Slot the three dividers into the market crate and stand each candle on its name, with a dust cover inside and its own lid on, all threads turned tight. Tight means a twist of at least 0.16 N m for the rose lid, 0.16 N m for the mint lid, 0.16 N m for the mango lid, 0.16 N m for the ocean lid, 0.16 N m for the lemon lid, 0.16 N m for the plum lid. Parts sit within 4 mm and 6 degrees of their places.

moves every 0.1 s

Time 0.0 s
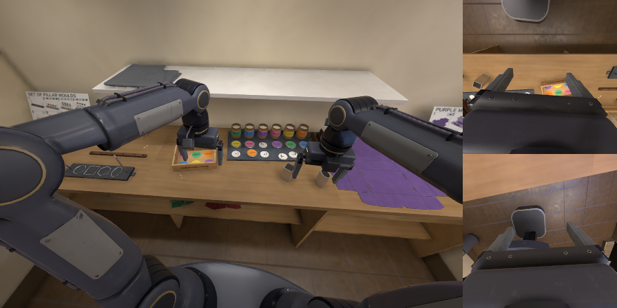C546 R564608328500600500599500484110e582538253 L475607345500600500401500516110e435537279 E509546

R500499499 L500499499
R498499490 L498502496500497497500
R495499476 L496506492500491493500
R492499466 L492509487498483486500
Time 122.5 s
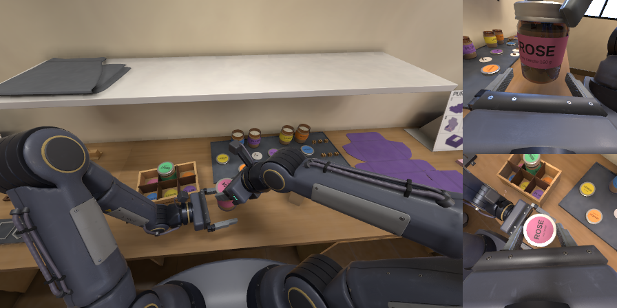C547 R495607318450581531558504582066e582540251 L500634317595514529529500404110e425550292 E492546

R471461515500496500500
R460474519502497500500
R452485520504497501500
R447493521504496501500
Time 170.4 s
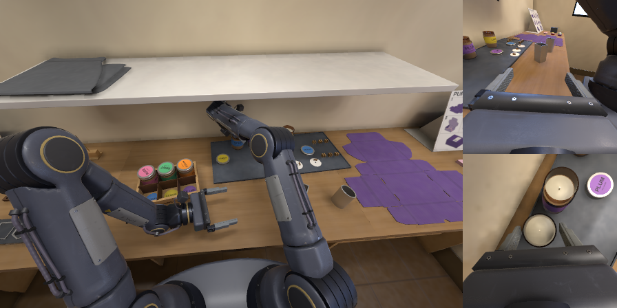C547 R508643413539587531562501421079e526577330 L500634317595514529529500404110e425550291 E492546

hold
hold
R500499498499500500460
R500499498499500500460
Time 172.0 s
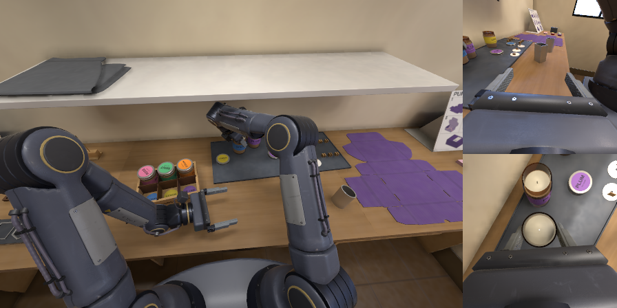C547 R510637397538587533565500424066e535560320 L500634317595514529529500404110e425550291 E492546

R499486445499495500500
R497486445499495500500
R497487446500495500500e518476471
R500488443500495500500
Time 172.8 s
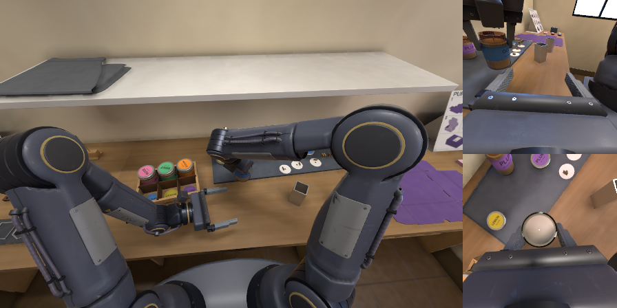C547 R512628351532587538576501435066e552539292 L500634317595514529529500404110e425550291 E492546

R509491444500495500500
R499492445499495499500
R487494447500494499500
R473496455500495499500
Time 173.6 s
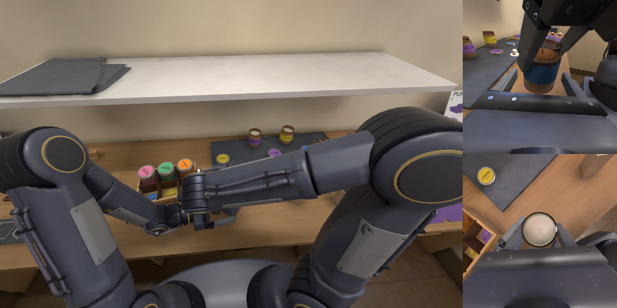C547 R498626317527587542585500447066e549535283 L500634317595514529529500404086e425550292 E492546

R492505497 L500499499500500500460
R499503499 L501500499500500500460
L501499499500500500490
L501498499500500500490
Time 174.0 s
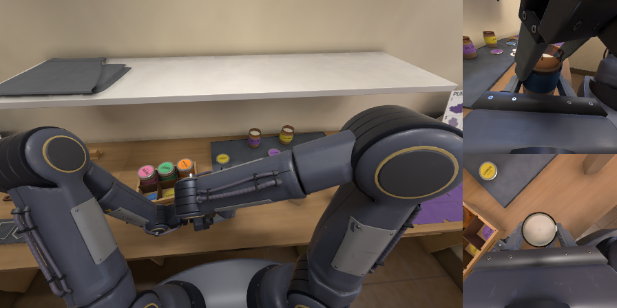C547 R496628317527586543585500447066e546536284 L500634317595514529529500404066e425550292 E492546

L501498499500500500490
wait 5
R500501500500500500517
hold
hold
hold
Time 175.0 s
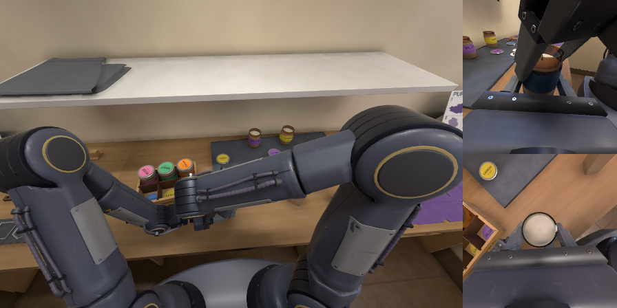C547 R496628317527587542585500447072e546536284 L500634317595514529529500404066e425550292 E492546

hold
R501500499
R501496499
R501490499
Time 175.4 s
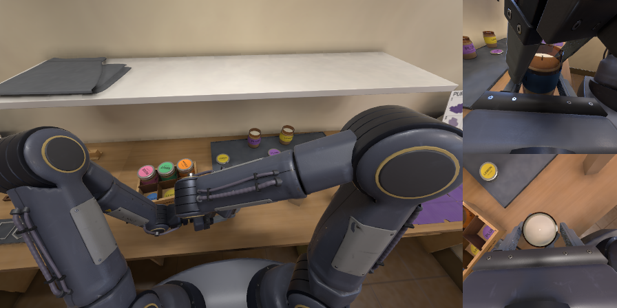C547 R496627317527586543585500447083e546536283 L500634317595514529529500404066e425550292 E492546

R500481499
R500473499
R505472503499499500500
R513479510497497500500
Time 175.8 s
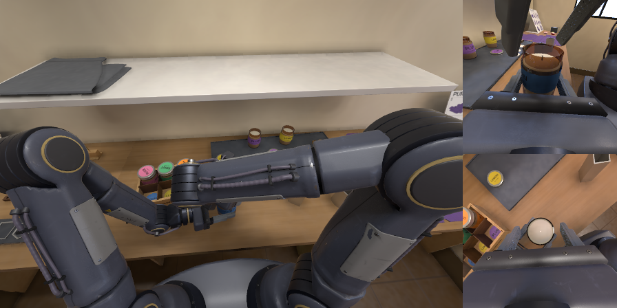C547 R497617318526587542585499448083e551535280 L500634317595514529529500404066e426550292 E492546

R522489519494494500460
R530500527492491500460
R537509531490490500460
R539514532490489500500
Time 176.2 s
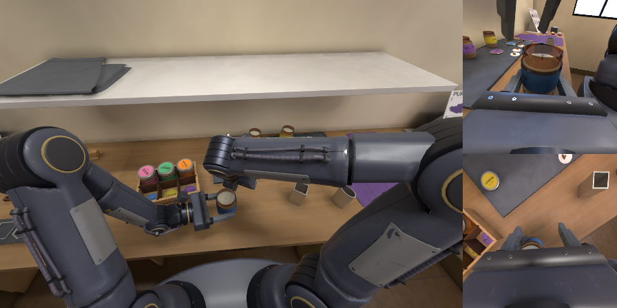C547 R510618330521592533591494460068e562535278 L500634317595514529529500404066e425550292 E492546

R539516533490488501460
R539518533491488501460
R540520533491488501473
R538521531491488502500
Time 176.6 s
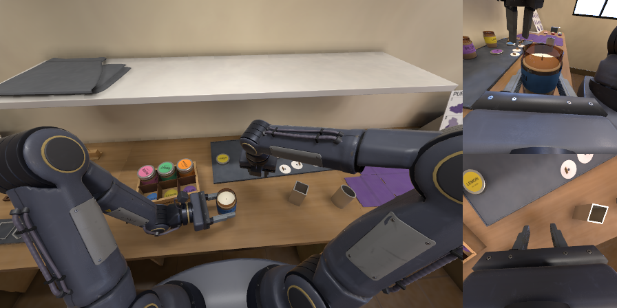C547 R527626344515596523597491477039e567537279 L500634317595514529529500404066e425550292 E492546

R538521532491487502500
R538522532492487502500
R538523531492487503500
R538523531492487503500e510515531
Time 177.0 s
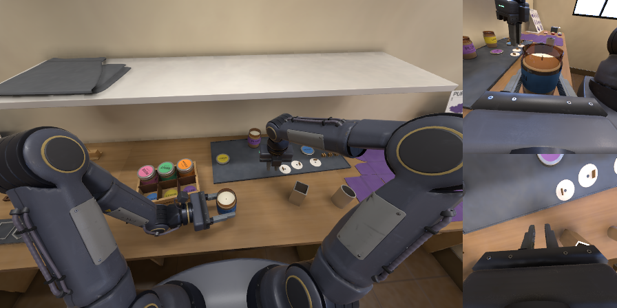C547 R543636358507599512600493497020e569540288 L500634317595514529529500404066e425550292 E492546

R536523530492487503500
R535524529492487504500
R532522526494489503500
R526518521496492502500
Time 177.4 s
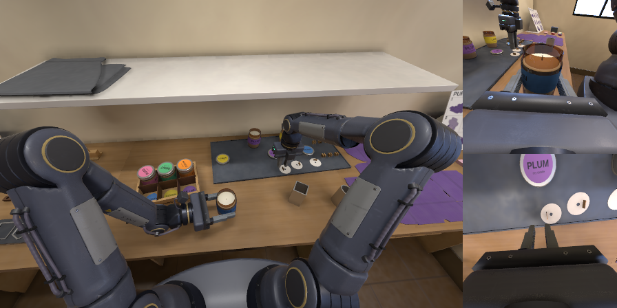C547 R557646370501600502599499514020e574549301 L500634317595514529529500404066e425550292 E492546

R517514514497495501500
R508510506
R501506501
R499501499501500500500
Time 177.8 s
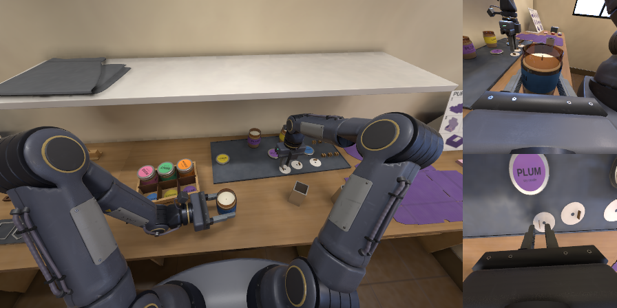C547 R560650373500600500599500517020e575553306 L500634317595514529529500404066e425550292 E492546

hold
hold
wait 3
R500502499500498500500
R499505498500496500500
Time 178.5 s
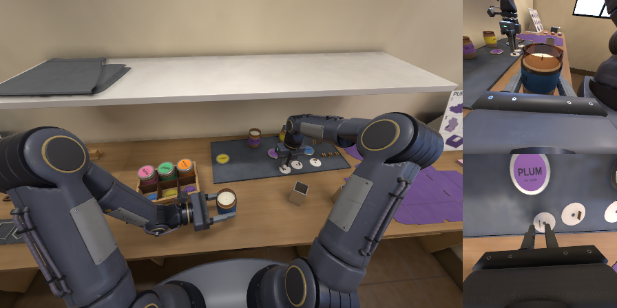C547 R560651373500600500598500519020e575553306 L500634317595514529529500404066e425550292 E492546

R499508498
R500509499
R500508499
R500506499
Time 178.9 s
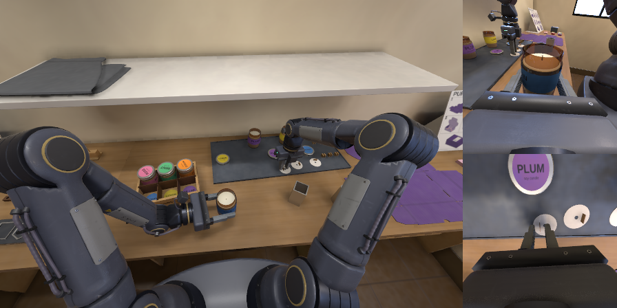C547 R560655373500600500598500521020e576554308 L500634317595514529529500404066e425550292 E492546

hold
hold
R500499499500500500480
hold
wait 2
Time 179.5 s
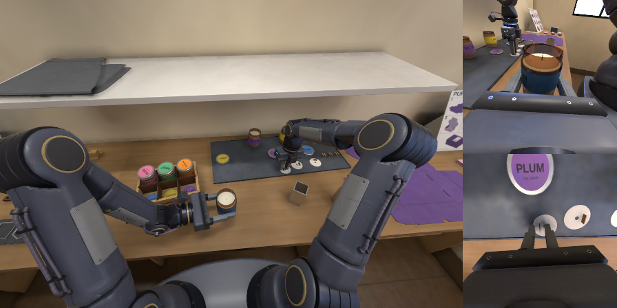C547 R560655373500600500598500521013e576555308 L500634317595514529529500404066e425550292 E492546

hold
hold
hold
R499494499
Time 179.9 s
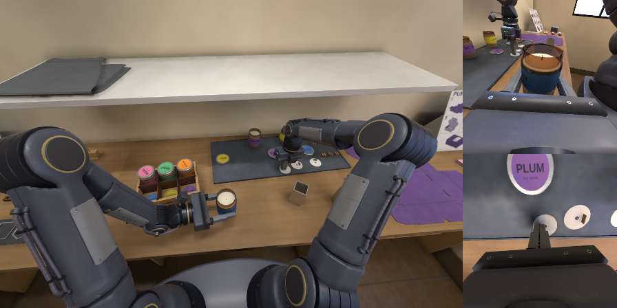C547 R560655373500600500598500520000e576555308 L500634317595514529529500404066e425550292 E492546

R498487498
R490478491501498500500
R481474483502496501500
R472469475503495502500
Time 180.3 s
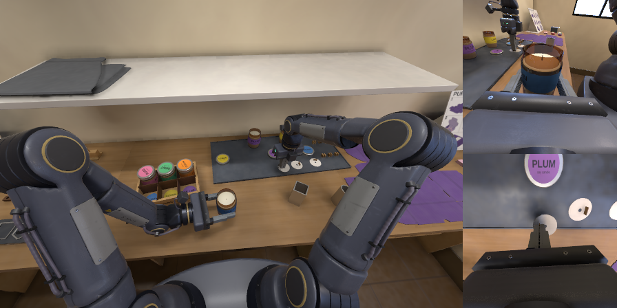C547 R555646368499600502597501524000e575550303 L500634317595514529529500404066e425550292 E492546

R466468470503493502500
R464468468503492502500
R464469468503492502500
R463468467503492503500
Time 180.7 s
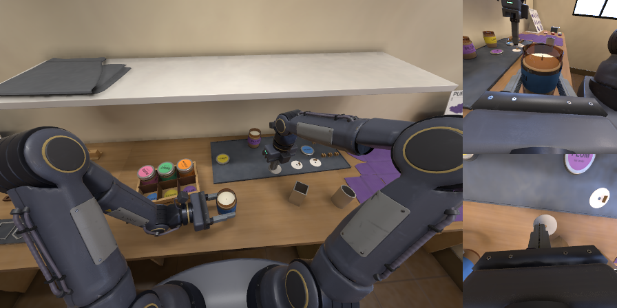C547 R540633355496600507594502535000e573542289 L500634317595514529529500404066e425550292 E492546

R463470467503493503500
R463472466503493502500
R463473466504492502500
R462473465504492502500
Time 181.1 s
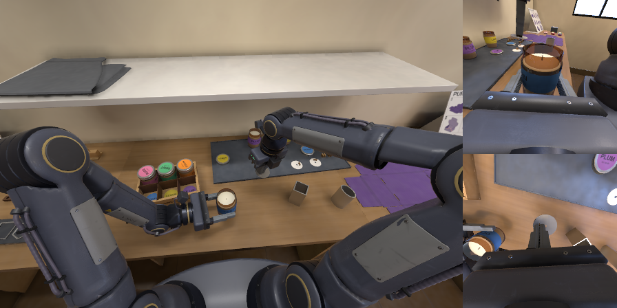C547 R524621341491599512589502545000e573538276 L500634317595514529529500404066e425550292 E492546

R462475465503492502500
R461478465503492502500
R460481464504493501500
R459486463504493501500
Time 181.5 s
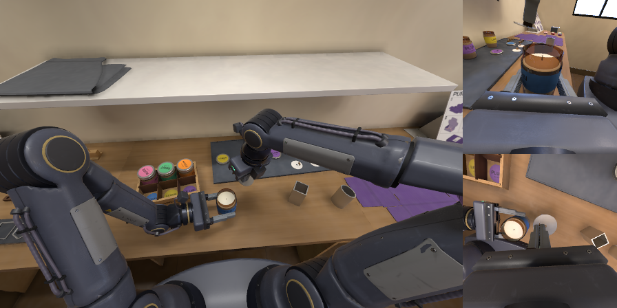C547 R507612326488598516584501555000e574537269 L500634317595514529529500404066e425550292 E492546

R459493463504492502500
R465501468503494502500
R472506475502496501500
R485508487
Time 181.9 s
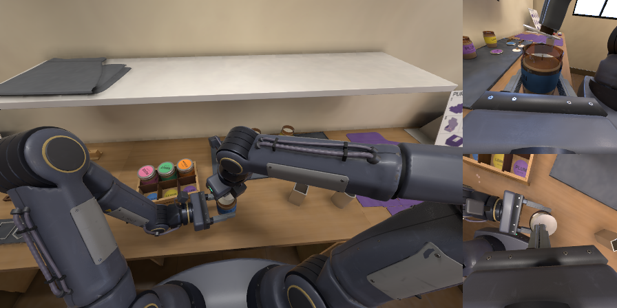C547 R494613314486597519579500561000e572536270 L500634317595514529529500404066e425550292 E492546

R494507494
hold
hold
hold
hold
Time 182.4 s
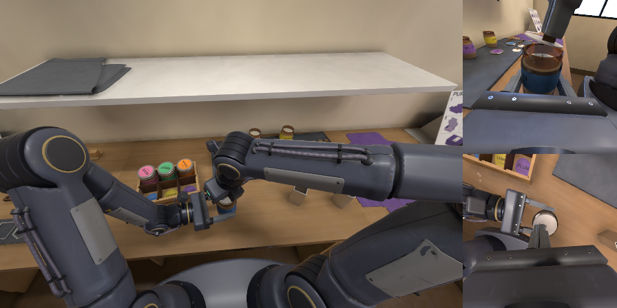C547 R493614314485597519579500561000e571536272 L500634317595514529529500404066e425550292 E492546

hold
R501504500500499501500
R501507501
R501508500
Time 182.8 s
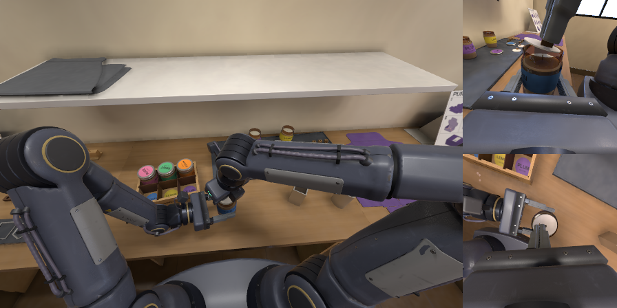C547 R494616314484597519578501562000e571536272 L500634317595514529529500404066e425550292 E492546

R502508498
R502508497
R500506498500500499500
R499506500495500496500
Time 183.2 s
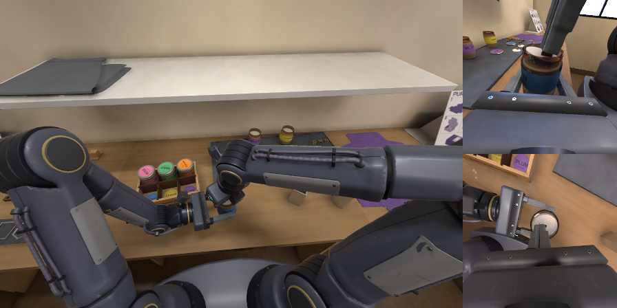C547 R494619314486597518578500562000e570536273 L500634317595514529529500404066e425550292 E492546

R499505501490500492500
R499505501487500490500
R499504500488500490500
R500502499492500494500
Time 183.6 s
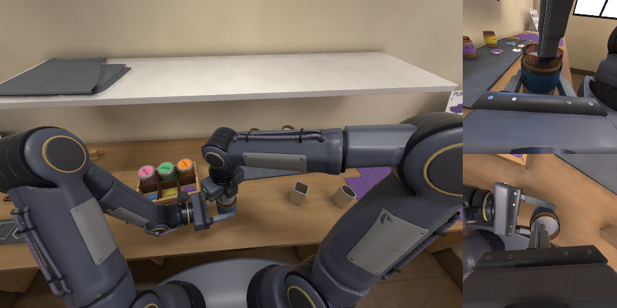C547 R494621314499600501579500562000e564538284 L500634317595514529529500404066e425550292 E492546

R500500499
hold
hold
R500500499501500500510
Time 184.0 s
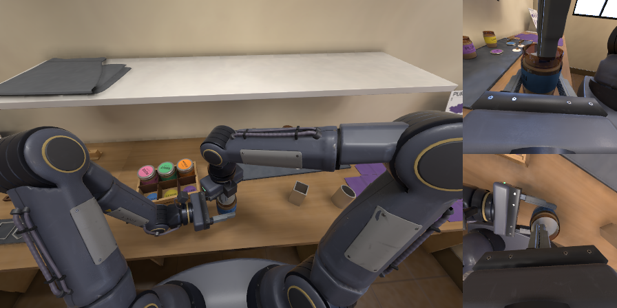C547 R494621314499600500579501562000e563538286 L500634317595514529529500404066e425550292 E492546

R500500499500500500508
hold
hold
R500498499
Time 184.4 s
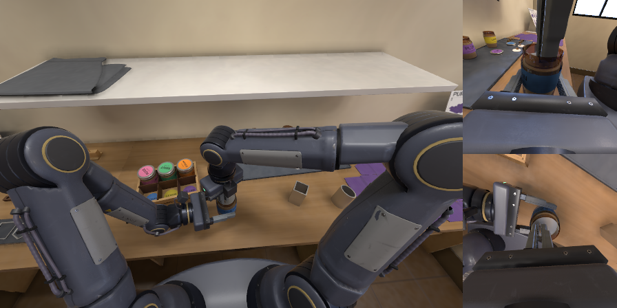C547 R493621314500600499579501562007e562538286 L500634317595514529529500404066e425550292 E492546

R500489499
R502481501
R510481507501499500500
R520485515501497500540
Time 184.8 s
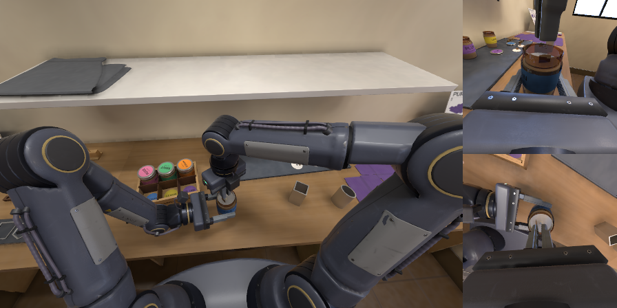C547 R496615316500600500578500563007e564538284 L500634317595514529529500404066e425550292 E492546

R530491523500495500540
R536496529500493500540
R541504532500492500540
R543511532500492500540
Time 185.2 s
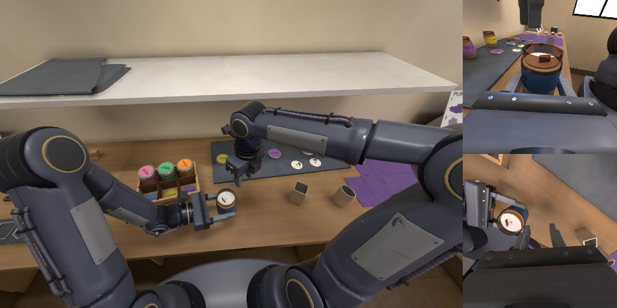C547 R512615329499600500571501570047e570538280 L500634317595514529529500404066e425550292 E492546

R542517531500492500540
R541521530501492499500
R541525530501492499500e509507511
R540526529501492500500
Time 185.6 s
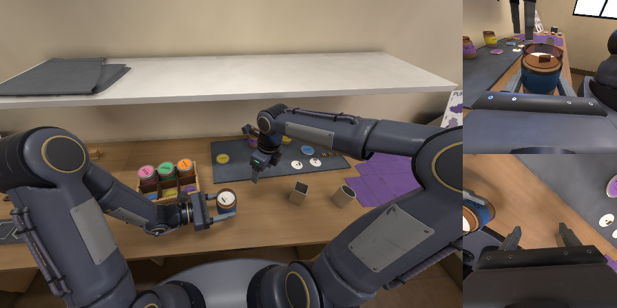C547 R529624342499600500562501578079e573540282 L500634317595514529529500404066e425550292 E492546

R540525530500492500500
R540523531501492499500
R541521533501492499500
R540517534501492500500
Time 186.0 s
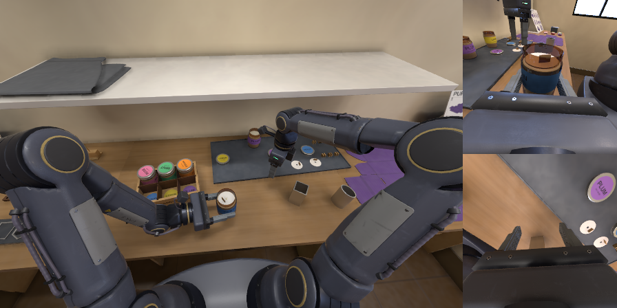C547 R546634356500600500553500585079e576544290 L500634317595514529529500404066e425550292 E492546

R541515536500492500500
R540513536500492500500
R541512537501492500500
R541511536501492499500
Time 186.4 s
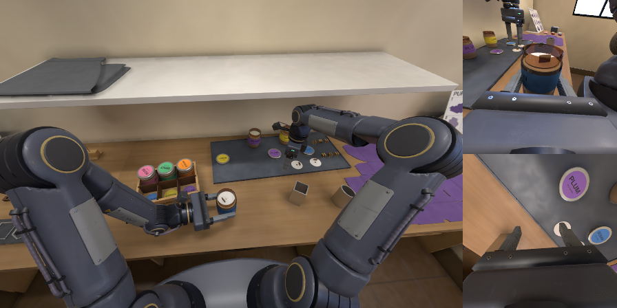C547 R563640372499600500542501591079e580551300 L500634317595514529529500404066e425550291 E492546

R542510537501492499500
R541509537501492500500
R540508537501493500500
R539508536501493499500
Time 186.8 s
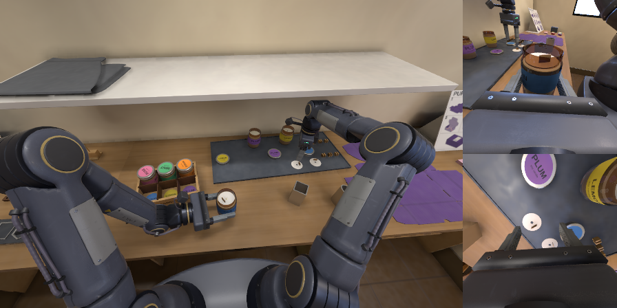C547 R581644388499600500532500595079e584562311 L500634317595514529529500404066e425550291 E492546

R538508535500492499500
R535508532500492500500
R530507528501494500500
R524506523501496499500
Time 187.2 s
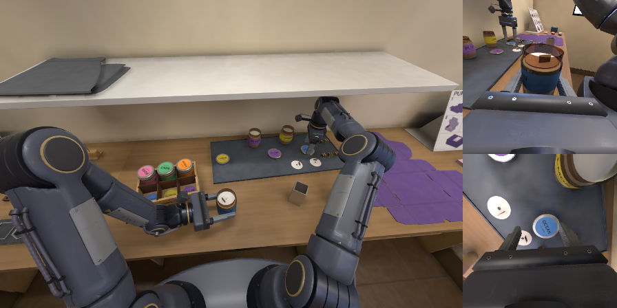C547 R595648401499600499522501598079e585578323 L500634317595515529529500404066e425550291 E492546

R513505513501498499500
R504506504
hold
hold
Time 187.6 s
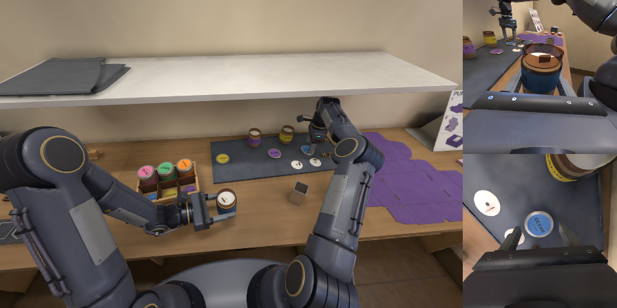C547 R597650404500600500521500598079e584584326 L500634317595514529529500404066e425550291 E492546

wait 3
R499499499
hold
R498499499
hold
hold
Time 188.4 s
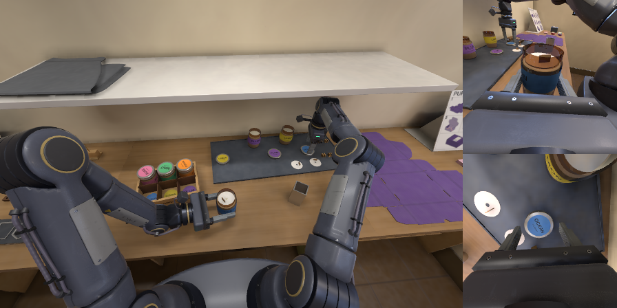C547 R597650404500600500521500598079e584584326 L500634317595514529529500404066e425550291 E492546

hold
R499503498
R499508496
R500512496
R500511498
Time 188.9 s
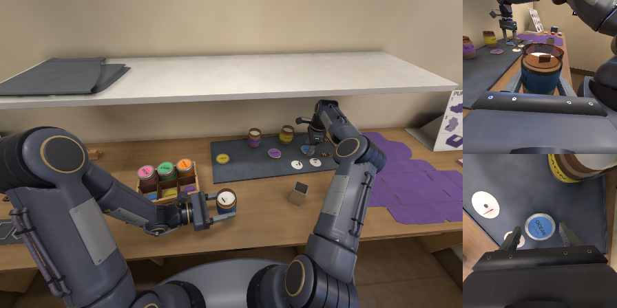C547 R597653403500600500521500598079e585584326 L500634317595514529529500404066e425550291 E492546

R499510499
R499506499500500500460
R500502499500500500460
R500500499500500500460
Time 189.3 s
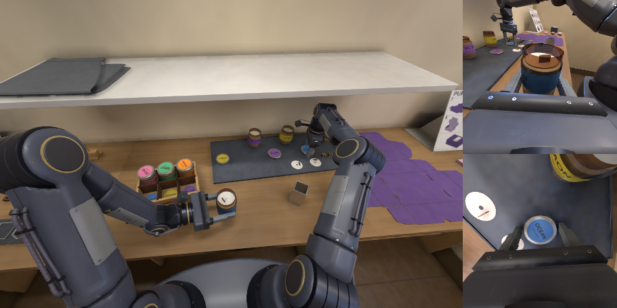C547 R597656403500600500521500598071e585585326 L500634317595514529529500404066e425550291 E492546

R500499499500500500460
R499499499500500500490
R499499499500500500490
R499498499500500500490
R499493499
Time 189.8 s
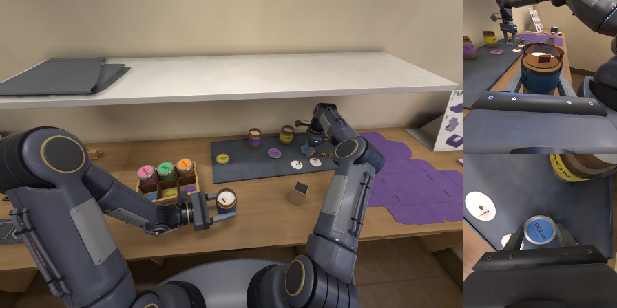C547 R597656403500600500521500598067e585585326 L500634317595514529529500404066e425550291 E492546

R498487498501499500500
R489483491501496500500
R478482483500491500500
R468481475500485500500e503468479
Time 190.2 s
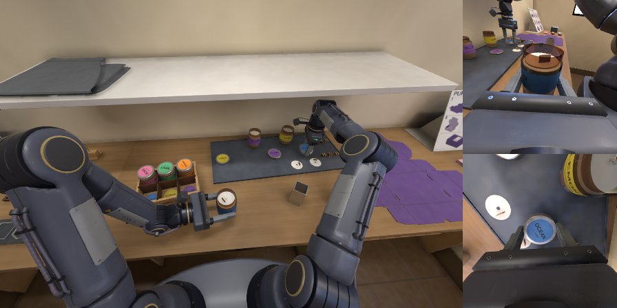C547 R591650399500600500512500599067e585578322 L500634317595514529529500404066e425550291 E492546

R465482470500481500500
R463484465500479500500
R460484462499478500500
R460486461499478500500
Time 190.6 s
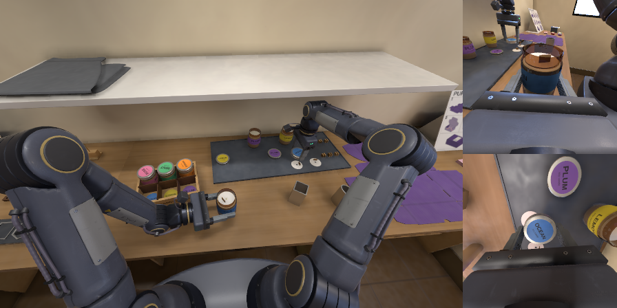C547 R575643384500600500481500598067e586563311 L500634317595514529529500404066e425550291 E492546

R460486461500478500500
R460487461500478500500
R460486461499478501500
R461487461499479501500
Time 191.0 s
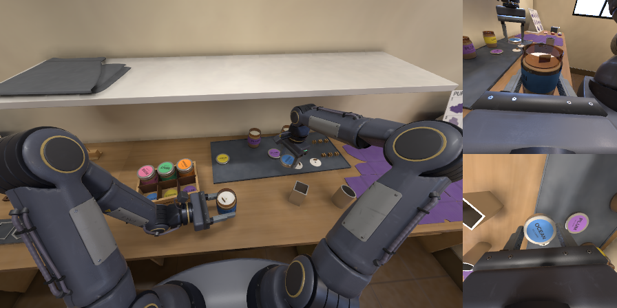C547 R558638368500600500450500587067e584553300 L500634317595514529529500404066e425550291 E492546

R462487462500479500500
R461485463500478500500
R461483464499478500500
R461482465499478500500
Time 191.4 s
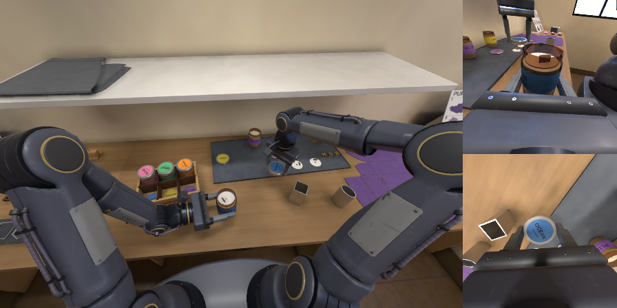C547 R542632352500600500425500567067e581546290 L500634317595514529529500404066e425550292 E492546

R462480468500479500500
R463477469500479501500
R462474469499478501500
R461474469499478500500
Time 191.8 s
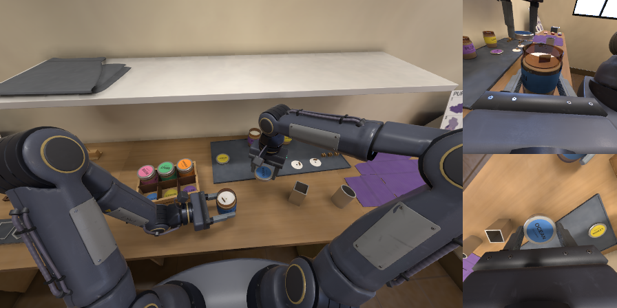C547 R526622339500600500408500540067e578542284 L500634317595514529529500404066e425550292 E492546

R460474468500478500500
R460478467500478500500
R460482466500479500500e494500507
R459489466499479500500
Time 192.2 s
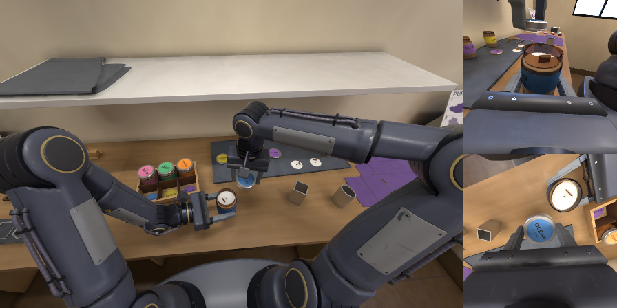C547 R509613325501600501400501509067e575541284 L500634317595514529529500404066e425550292 E492546

R461496466499479501500
R466501471500483501500
R474504476500488501500
R486506487500494500500
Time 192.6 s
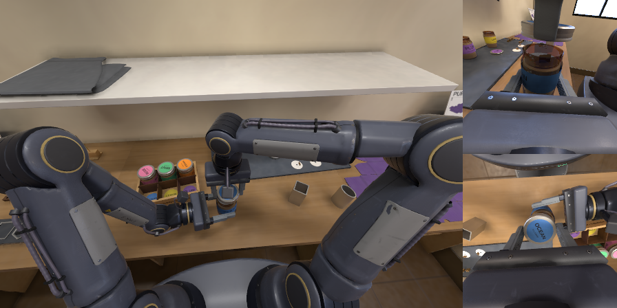C547 R496614314500600500401500486067e570542291 L500634317595514529529500404066e425550292 E492546

R495506495
R499503499
hold
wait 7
R501500499
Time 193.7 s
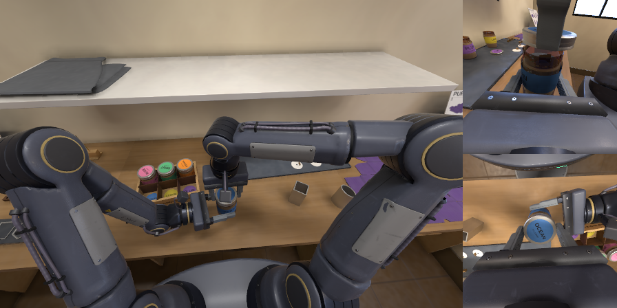C547 R496616314500600500401500486067e569542292 L500634317595514529529500404066e425550292 E492546

hold
R501500499
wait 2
R500502501
R500504503
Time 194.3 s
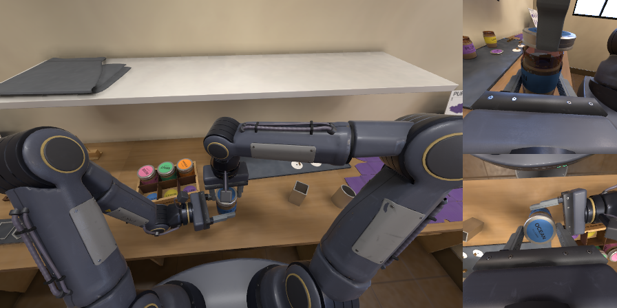C547 R496616314500600500401500486067e569542292 L500634317595514529529500404066e425550292 E492546

R500505503
R500506501
R500507499
R500507499
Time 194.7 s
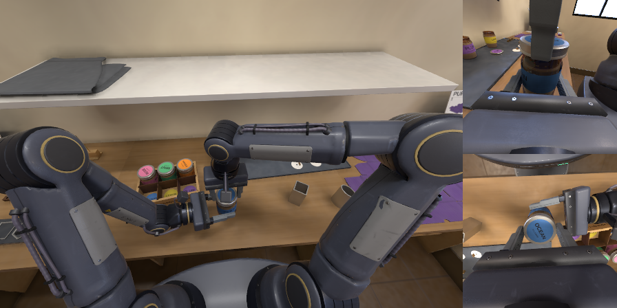C547 R496619315500600500401500486067e569543294 L500634317595514529529500404066e425550292 E492546

R500506499
R500505499500504500500
R500503499500522500500
R500502499500542500500
